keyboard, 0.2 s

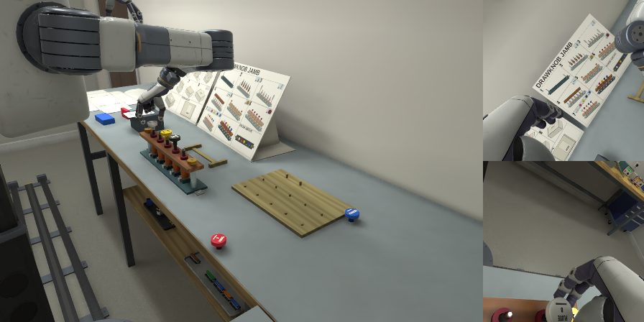R -309 376 1134, 0 100 1, -99 0 -13, 26, tips 15 25 124, 23 67 125, 5 66 124, -10 43 56, -22 42 51. L -435 75 1357, 0 100 0, -99 0 -13, 96, tips 15 12 123, 21 -106 124, 4 -106 125, -13 -107 122, -28 -104 102. Base. Camera 509, 0 42 91, 100 1 0

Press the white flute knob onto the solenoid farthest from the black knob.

R> r14 x15
